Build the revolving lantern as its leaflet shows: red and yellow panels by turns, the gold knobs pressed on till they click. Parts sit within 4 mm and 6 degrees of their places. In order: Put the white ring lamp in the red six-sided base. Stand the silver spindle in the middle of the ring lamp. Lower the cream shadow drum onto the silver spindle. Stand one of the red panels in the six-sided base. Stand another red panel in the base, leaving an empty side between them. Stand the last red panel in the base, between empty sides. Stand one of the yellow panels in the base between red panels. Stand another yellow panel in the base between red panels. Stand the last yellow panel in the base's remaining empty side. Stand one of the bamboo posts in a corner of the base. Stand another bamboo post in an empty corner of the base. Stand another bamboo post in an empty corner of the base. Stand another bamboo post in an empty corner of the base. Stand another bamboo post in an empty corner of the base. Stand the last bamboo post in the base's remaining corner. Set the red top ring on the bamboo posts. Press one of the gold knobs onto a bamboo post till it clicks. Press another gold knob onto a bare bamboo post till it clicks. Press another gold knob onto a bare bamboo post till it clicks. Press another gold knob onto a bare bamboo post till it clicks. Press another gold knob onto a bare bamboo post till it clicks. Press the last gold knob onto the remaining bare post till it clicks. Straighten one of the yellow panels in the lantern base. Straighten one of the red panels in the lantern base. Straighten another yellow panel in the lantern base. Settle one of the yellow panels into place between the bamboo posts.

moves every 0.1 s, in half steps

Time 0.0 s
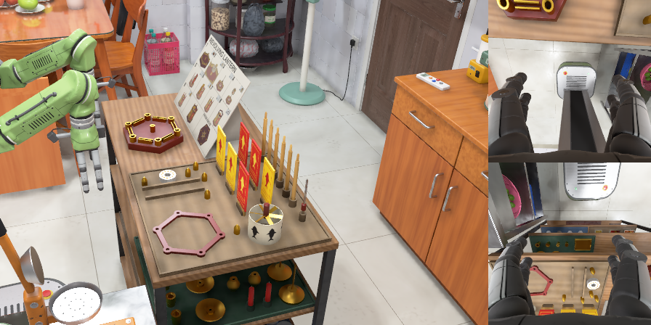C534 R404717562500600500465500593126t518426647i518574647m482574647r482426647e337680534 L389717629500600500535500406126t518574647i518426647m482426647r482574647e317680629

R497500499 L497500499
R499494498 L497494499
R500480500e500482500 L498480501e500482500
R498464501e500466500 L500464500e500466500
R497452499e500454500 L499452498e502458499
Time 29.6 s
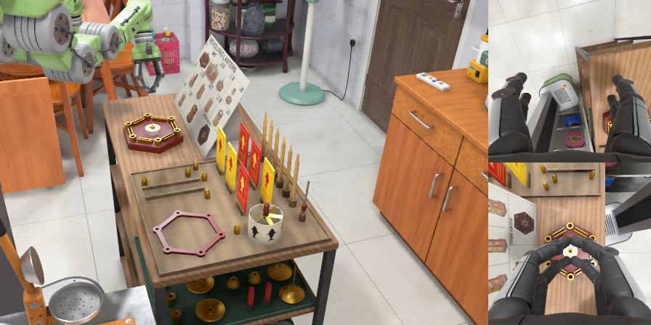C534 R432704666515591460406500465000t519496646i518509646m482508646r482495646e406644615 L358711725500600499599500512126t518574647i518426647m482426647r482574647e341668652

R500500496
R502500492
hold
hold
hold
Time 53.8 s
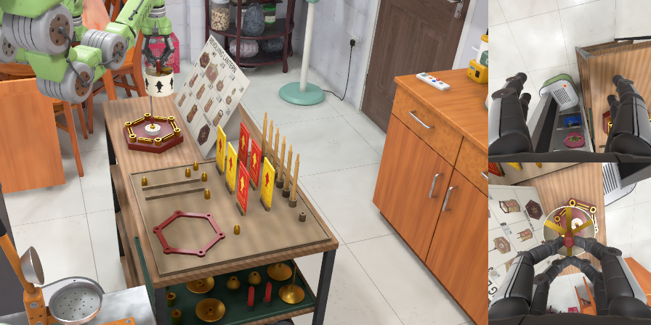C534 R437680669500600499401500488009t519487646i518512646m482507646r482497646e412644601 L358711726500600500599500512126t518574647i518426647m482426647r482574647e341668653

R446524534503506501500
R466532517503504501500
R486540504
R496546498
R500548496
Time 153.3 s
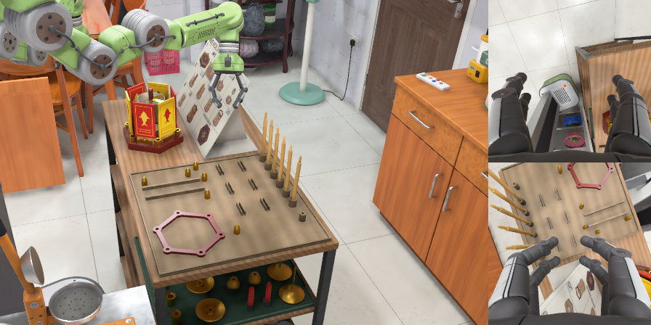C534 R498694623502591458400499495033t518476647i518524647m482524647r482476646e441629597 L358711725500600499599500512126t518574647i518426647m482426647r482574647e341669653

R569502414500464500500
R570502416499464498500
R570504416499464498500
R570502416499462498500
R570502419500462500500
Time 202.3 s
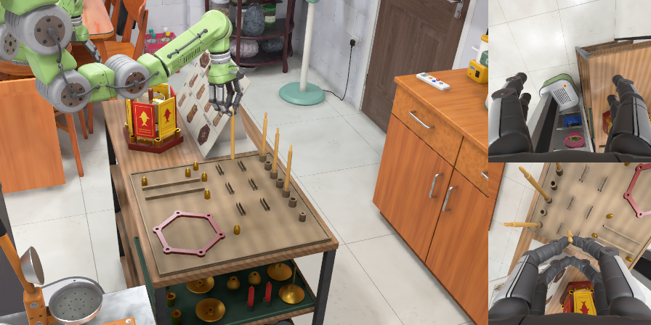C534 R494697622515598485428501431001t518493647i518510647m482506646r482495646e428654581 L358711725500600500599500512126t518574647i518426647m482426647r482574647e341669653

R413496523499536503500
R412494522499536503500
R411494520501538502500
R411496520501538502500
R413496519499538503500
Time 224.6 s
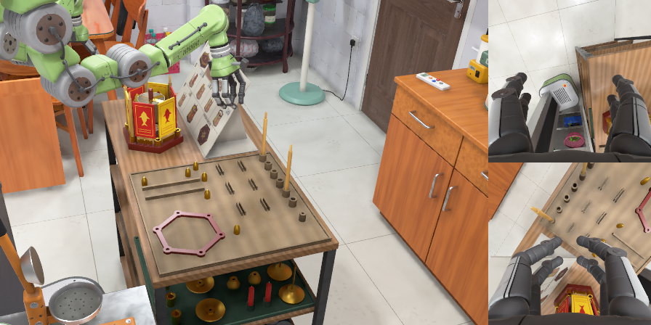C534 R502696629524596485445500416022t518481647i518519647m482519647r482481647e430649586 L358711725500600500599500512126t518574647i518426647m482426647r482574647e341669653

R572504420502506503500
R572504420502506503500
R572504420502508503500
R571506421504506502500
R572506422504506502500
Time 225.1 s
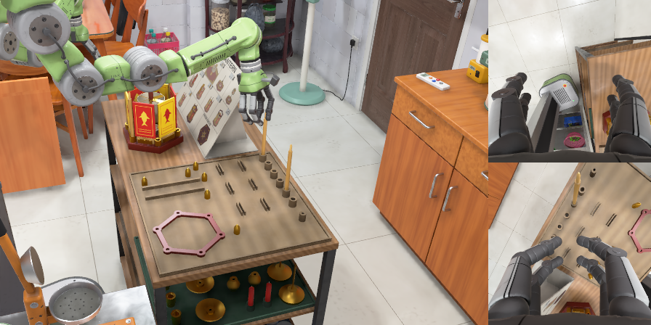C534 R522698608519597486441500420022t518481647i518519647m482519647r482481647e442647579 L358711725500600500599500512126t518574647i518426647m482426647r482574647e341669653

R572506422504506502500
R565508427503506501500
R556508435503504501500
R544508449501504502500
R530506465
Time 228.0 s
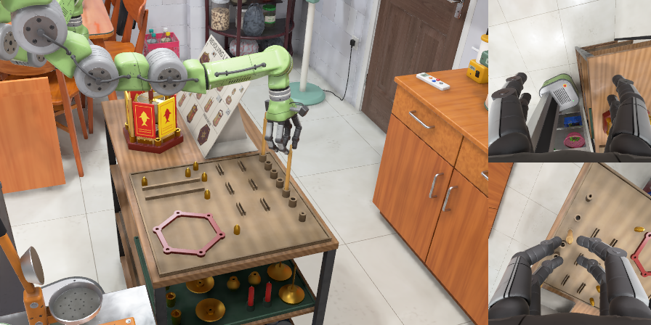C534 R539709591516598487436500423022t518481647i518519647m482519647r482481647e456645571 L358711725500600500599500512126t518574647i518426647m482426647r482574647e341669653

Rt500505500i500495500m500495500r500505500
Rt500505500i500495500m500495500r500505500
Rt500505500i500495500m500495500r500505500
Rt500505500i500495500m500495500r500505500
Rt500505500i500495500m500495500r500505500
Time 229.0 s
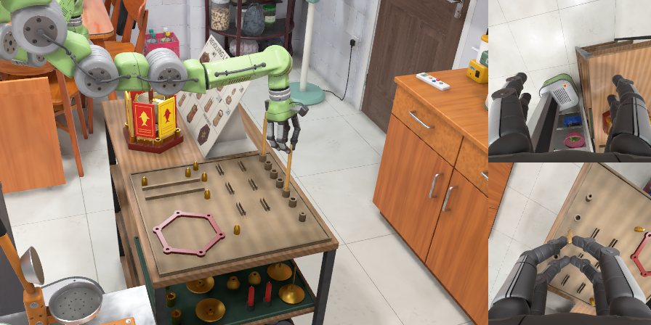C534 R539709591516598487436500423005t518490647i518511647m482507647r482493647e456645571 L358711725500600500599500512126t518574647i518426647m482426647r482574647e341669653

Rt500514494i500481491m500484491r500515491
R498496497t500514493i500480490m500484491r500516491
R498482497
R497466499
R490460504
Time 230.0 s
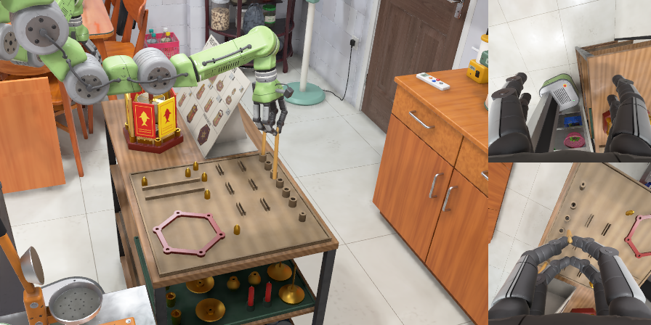C534 R529699597516598486432500427001t518493646i518509647m482505645r482495645e447646574 L358711725500600500599500512126t518574647i518426647m482426647r482574647e341669653

R404492550500512500500
R402496547499510503500
R403498544499510503500
R404498546499512503500
R406500549498512504500
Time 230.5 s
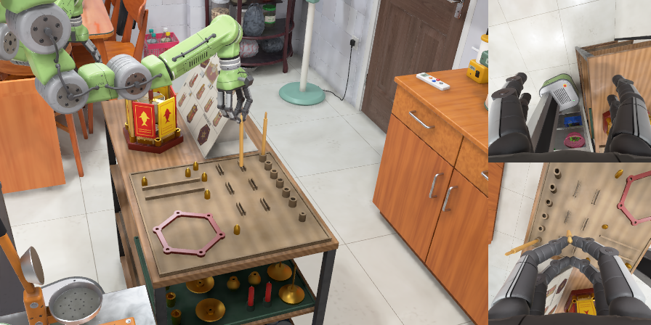C534 R501697612515598485424501435001t518493646i518509647m482505645r482495645e431652576 L358711725500600500599500512126t518574647i518426647m482426647r482574647e341669653

R408498553498512504500
R411496558499512503500
R414492563499512503500
R412490562501512502500
R411492558501514502500
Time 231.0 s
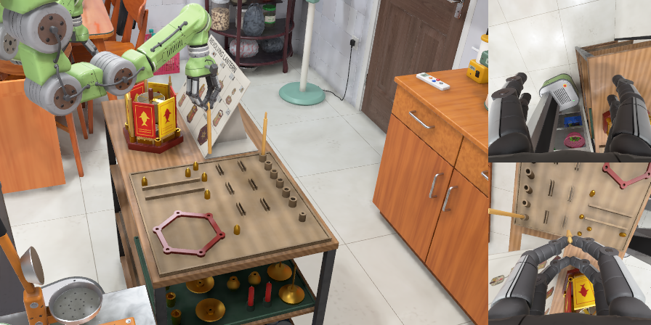C534 R476695628512598483417500444001t518493646i518509647m482505645r482495645e420652581 L358711725500600500599500512126t518574647i518426647m482426647r482574647e341669653

R409494550500516500500
R405496545500516500500
R402498543501516502500
R404500539501516502500
R413502538501514502500
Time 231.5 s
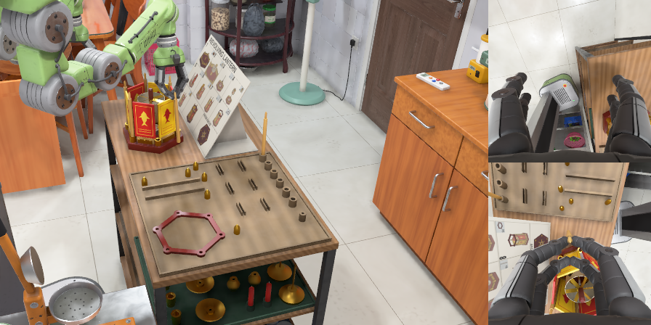C534 R451695640510598481410501457001t518493646i518509647m482505645r482495645e410651585 L358711725500600500599500512126t518574647i518426647m482426647r482574647e341669653

R426504537501512502500
R447506536501510502500
R466508528501510502500
R483508515
R495508503
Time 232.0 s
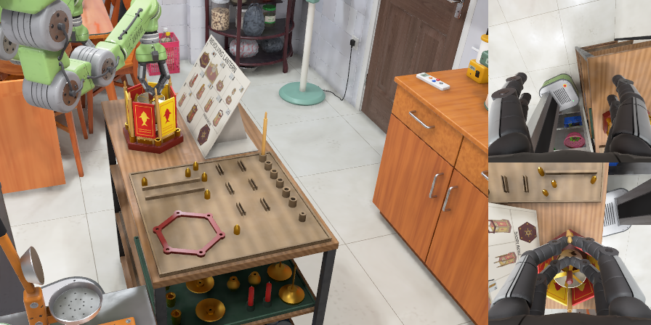C534 R438697649508598480406500465001t518493646i518509647m482505645r482495645e407652590 L358711726500600500599500512126t518574647i518426647m482426647r482574647e341669653

R500506496
R500504496
Re499458498
R499498498500500500500
hold
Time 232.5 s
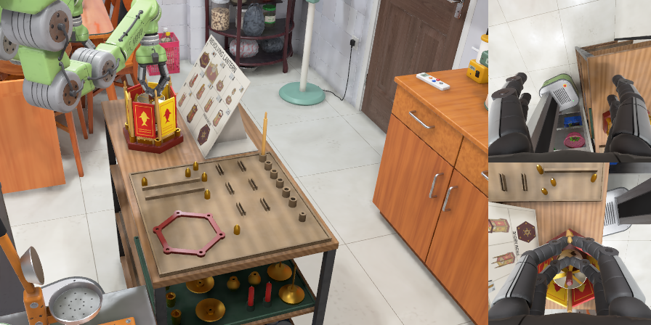C534 R438698649507598481406500465001t518493646i518509647m482505645r482495645e407653590 L358711725500600500599500512126t518574647i518426647m482426647r482574647e341669653

hold
hold
hold
R503498493
hold
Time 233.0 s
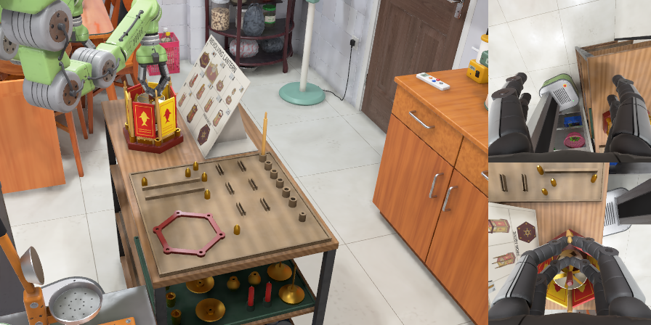C534 R438698649507598481406500465001t518493646i518509647m482505645r482495645e407653590 L358711725500600500599500512126t518574647i518426647m482426647r482574647e341669653

R500500496
hold
hold
R498498504499500503500
R496496512498500504500
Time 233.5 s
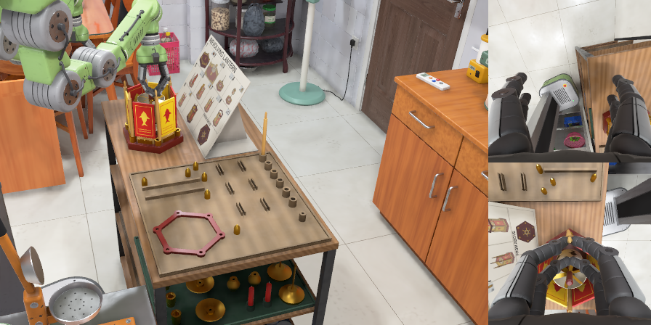C534 R438698650506598480406499465001t518493646i518509647m482505645r482495645e407653590 L358711725500600500599500512126t518574647i518426647m482426647r482574647e341669653

R495496515499500506500
R494498513500500504500e506486517
R497500507499500503500e504490510
R500502500e502496503
R500502496e500498500
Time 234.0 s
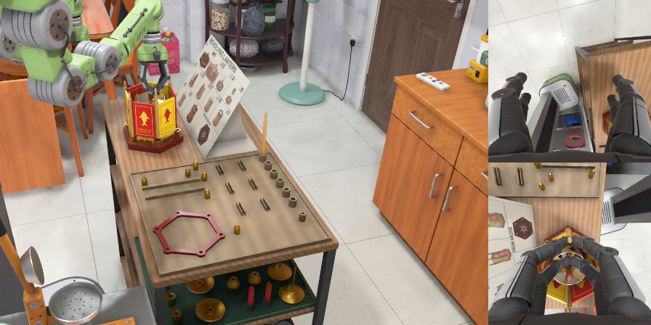C534 R437698653504598479407496465001t518493646i518509647m482505645r482495645e408650594 L358711726500600500599500512126t518574647i518426647m482426647r482574647e341669653

R500500496e500496500 Le501500502
Re500498500
hold
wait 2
R499500498
R499502498
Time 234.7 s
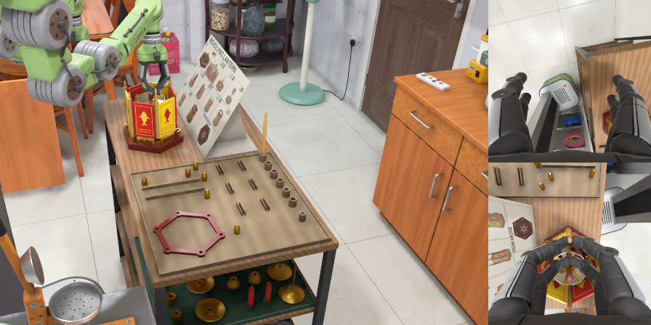C534 R437699653504598479406496465001t518493646i518509647m482505645r482495645e408649594 L358711726500600500599500512126t518574647i518426647m482426647r482574647e341669653

R498508497
R498514497
R498518497
R501518497
R501518497
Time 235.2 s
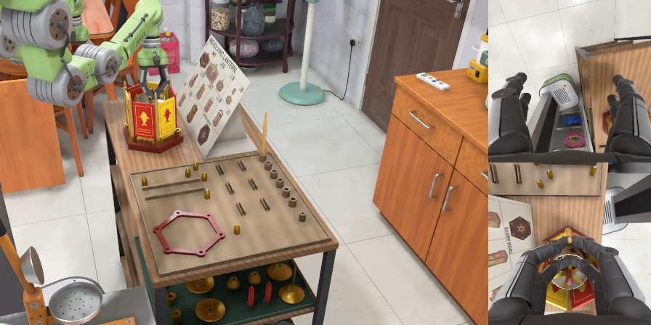C534 R437702653504598479407496465001t518493646i518509647m482505645r482495645e408652594 L358711725500600500599500512126t518574647i518426647m482426647r482574647e341669653

R499516498
R498510497
hold
hold
hold
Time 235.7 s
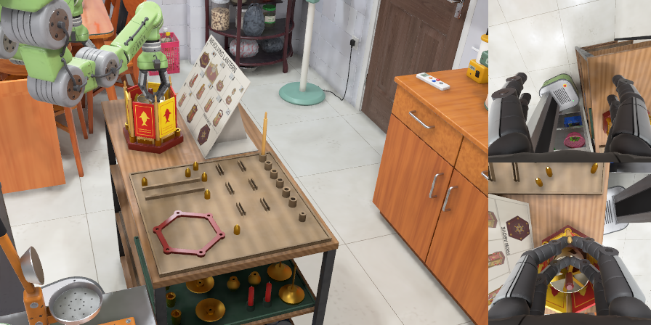C534 R437705653504598479406496465002t518492646i518509647m482506645r482494646e408654594 L358711725500600500599500512126t518574647i518426647m482426647r482574647e341669653

Rt500510495i500485493m500488494r500512494
Rt500503498i500495498m500496498r500504498
Rt500499500i500501500m500501500r500499500
Rt500499500i500501500m500501500r500499500
Rt500498500i500502500m500502500r500498500
Rt500498500i500502500m500502500r500498500
Rt500494500i500505500m500505500r500494500
Rt500491500i500508499m500510500r500490500
Rt500493500i500506500m500509501r500491501
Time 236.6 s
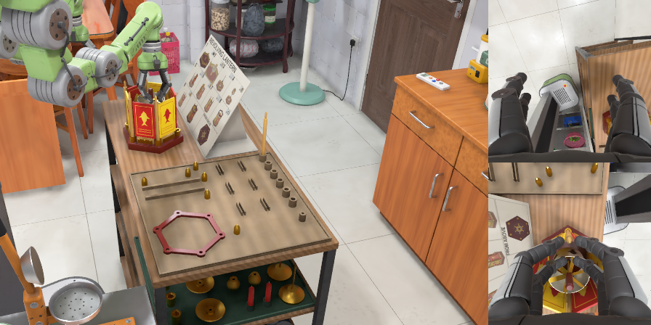C534 R437705653504598479406496465018t518483647i518517646m482514646r482486646e408654594 L358711725500600500599500512126t518574647i518426647m482426647r482574647e341669653

hold
Rr500497501
Rm500502500r500498500
R501496497m500501500
R501480497
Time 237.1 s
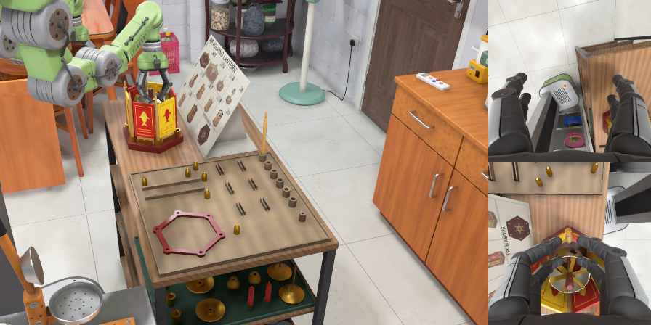C534 R437704653504598479407496465022t518481647i518519647m482519647r482481647e408654594 L358711725500600500599500512126t518574647i518426647m482426647r482574647e341669653

R501464497
R508458495502494499500
R519458493500488500500
R536458489499478498500
R553458486498470497500
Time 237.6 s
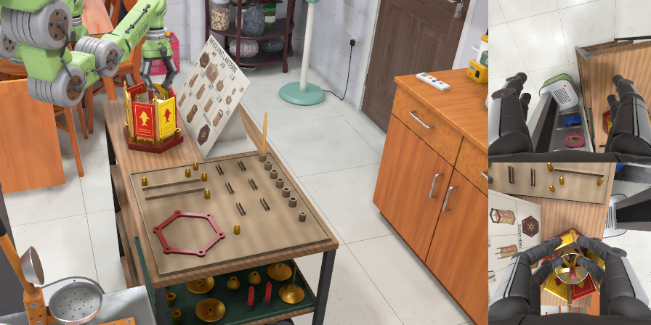C534 R441695652506598480410497456022t518481647i518519647m482519647r482481647e409647594 L358711725500600500599500512126t518574647i518426647m482426647r482574647e341669653

R561462481496466498500
R563464477496464498500
R566468473496464498500
R566472470495464496500
R565476469495464496500
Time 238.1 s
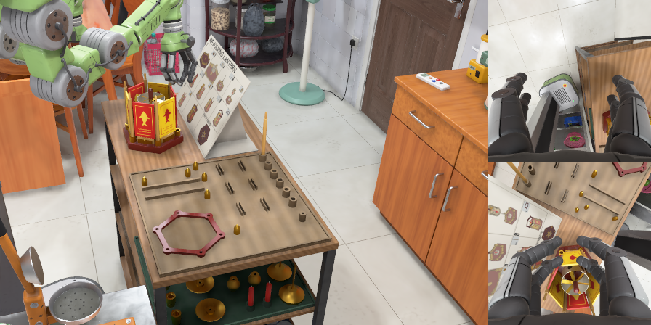C534 R461685646516597480432496427022t518481647i518519647m482519647r482481647e415640592 L358711725500600500599500512126t518574647i518426647m482426647r482574647e341669653

R565480469496464498500
R566484470498464497500
R566486470498464497500
R565492471498464497500
R561498474500464496500e516504481
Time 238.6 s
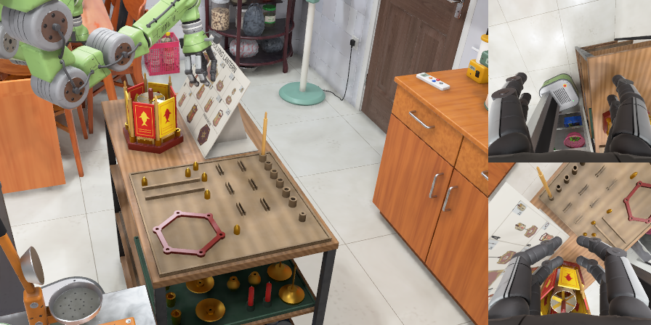C534 R479682639524596484460495408022t518481647i518519647m482519647r482481647e420639588 L358711725500600499599500512126t518574647i518426647m482426647r482574647e341669653

R560504475502464496500e514506482
R559504477502464496500
R561502481501464494500
R562500482501464494500
R561500485504464495500
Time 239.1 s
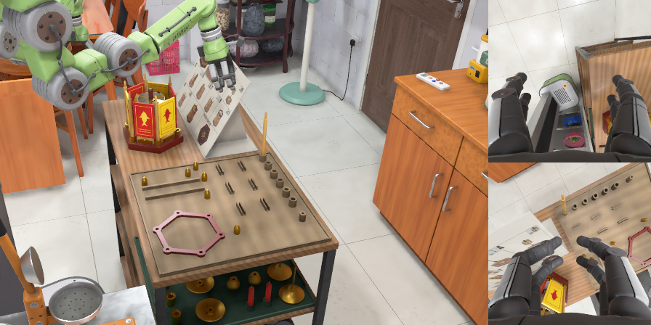C534 R496683635530595495493497400022t518481647i518519647m482519647r482481647e425640584 L358711725500600500599500512126t518574647i518426647m482426647r482574647e341669653

R563498487504464495500
R563500484503466493500
R565502483503464493500
R563508484505464492500
R562514490506466491500
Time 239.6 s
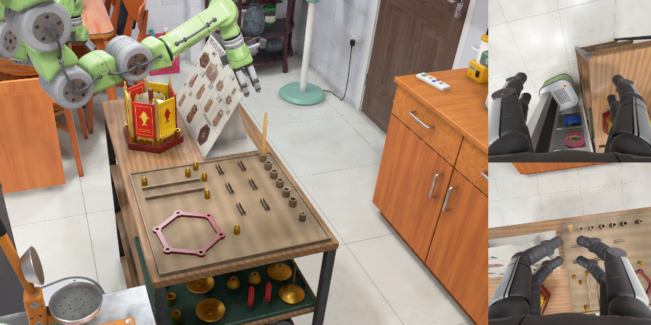C534 R513684633534594507523499403022t518481647i518519647m482519647r482481647e432641580 L358711725500600500599500512126t518574647i518426647m482426647r482574647e341669653

R561528500506466491500
R557536509506466491500
R549542514505468492500
R538544516505470492500
R524538511504476495500
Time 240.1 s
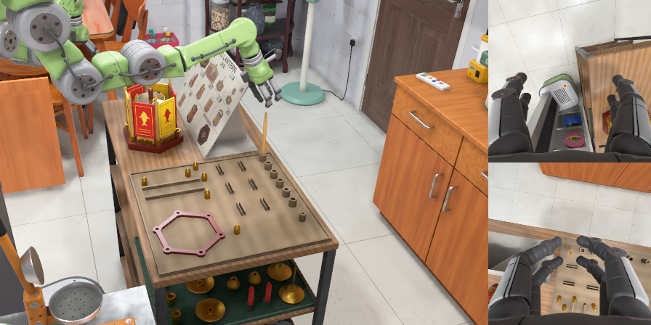C534 R528695636535591522553500415022t518481647i518519647m482519647r482481647e441643580 L358711725500600500599500512126t518574647i518426647m482426647r482574647e341669653

R510530505502484499500
R503518501502492499500
R499512498
R496508498
hold
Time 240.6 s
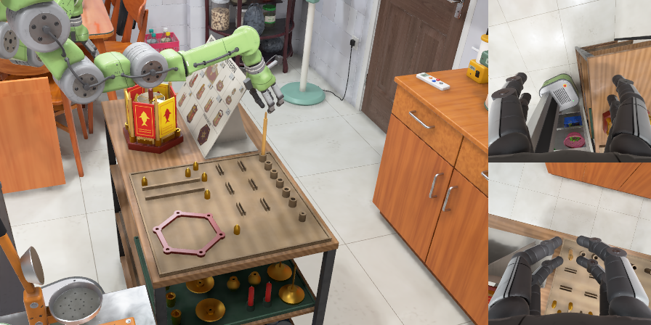C534 R529699637534591525558500418022t518481647i518519647m482519647r482481647e442645580 L358711725500600500599500512126t518574647i518426647m482426647r482574647e341669653

R499502498
hold
hold
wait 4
R497498499
hold
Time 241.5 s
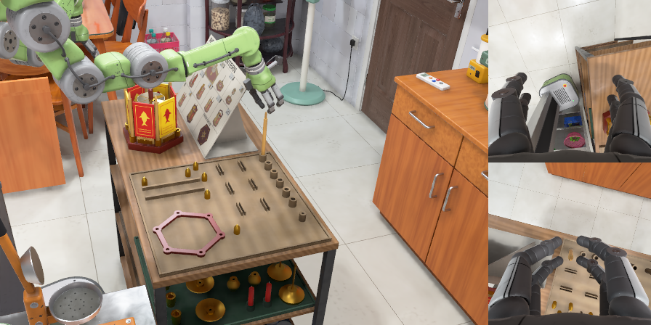C534 R529700637534591525558500418022t518481647i518519647m482519647r482481647e442645580 L358711725500600500599500512126t518574647i518426647m482426647r482574647e341669653

hold
hold
R497514495
R499528494
R499532494
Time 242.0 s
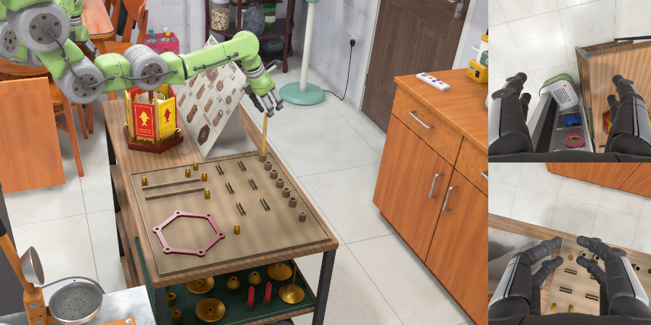C534 R529704637534591524558500418022t518481647i518519647m482519647r482481647e442646579 L358711725500600500599500512126t518574647i518426647m482426647r482574647e341669653

R498524497
R496514498
R499502498
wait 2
Rt500503500i500496500m500497500r500503500
Rt500505500i500494500m500495500r500505500
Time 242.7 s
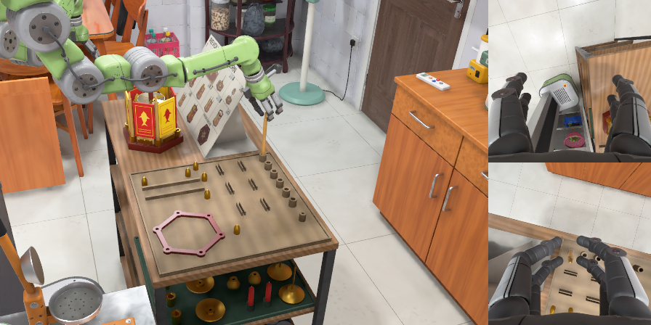C534 R529706637534591525558500418021t518482647i518518647m482518647r482481646e442648579 L358711725500600500599500512126t518574647i518426647m482426647r482574647e341669653

Rt500505500
Rt500505500i500494500m500495500r500505500
Rt500505500i500494500m500495500r500505500
Rt500505500i500494500m500495500r500505500
Rt500505500i500494499m500495500r500505500
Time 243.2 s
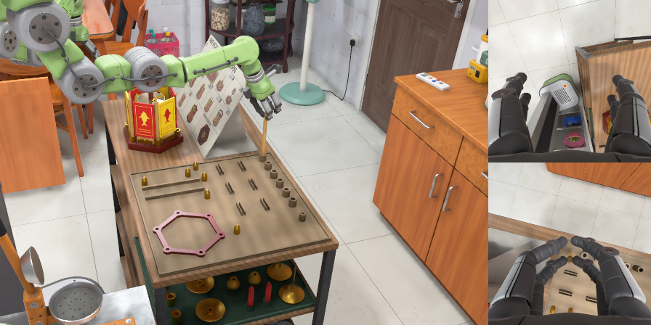C534 R529706637534591525558500418003t518490647i518509647m482511647r482489647e442648579 L358711725500600500599500512126t518574647i518426647m482426647r482574647e341669653

Rt500505500i500495499m500495500r500505500
R498496497t500501500i500498499m500498499r500502499
R499482498t500503498i500493497m500493497r500507497
R499466498500498500500i500494497
R497452499t500506497i500489495m500489495r500511495
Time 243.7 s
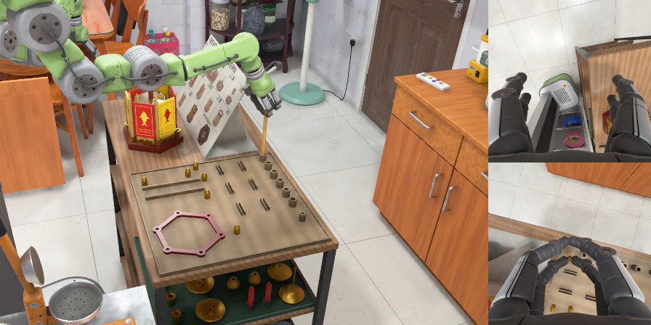C534 R529703637534591525558500419000t518493646i518506646m482509647r482490647e442647579 L358711725500600500599500512126t518574647i518426647m482426647r482574647e341669653

R492446495500496500500t500502499i500496498m500495498r500505498
R482438494
R466438491500498500500
R440446490498500501500e462490488 Le501502502
R418454490498506504500
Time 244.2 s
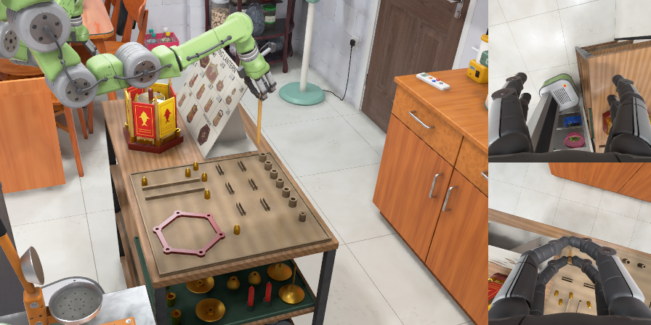C534 R521688636534590525560500420000t518493646i518505646m482509647r482490647e436644577 L358711725500600499599500512126t518574647i518426647m482426647r482574647e341669653

R406460493498510504500t500502499
R402466498498510504500
R399474509498510501500
R401484522498512501500i500497499e447520498
R406498538498514501500e455520507
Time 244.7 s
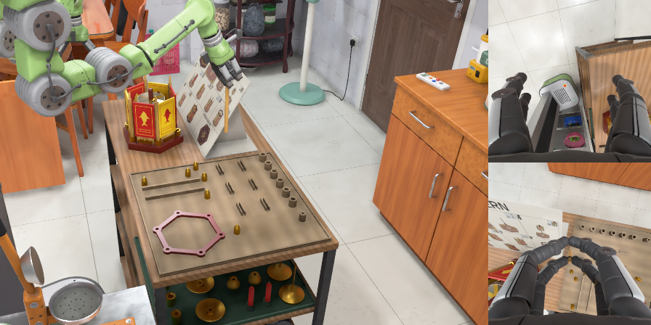C534 R498680636536591522553500415000t518492646i518505646m482509647r482490647e419647573 L358711725500600499599500512126t518574647i518426647m482426647r482574647e341669653

R413512550498516501500e463514516
R419524560501514502500e471510521
R424534564499510503500e477514528 Le501498502
R430538565498508501500i500496498e480514532 Le500496500
R431538564500506500500
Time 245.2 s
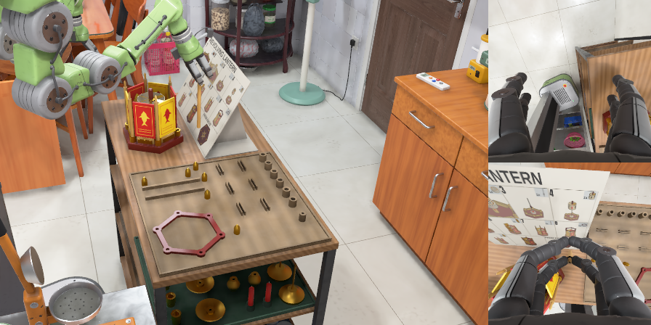C534 R476685651538591517542499409000t518492646i518506646m482509647r482490647e411651579 L358711726500600500599500512126t518574647i518426647m482426647r482574647e341669653

R433534556503508501500
R439526545503508501500
R449520532502506499500
R462516519502504499500
R479510508
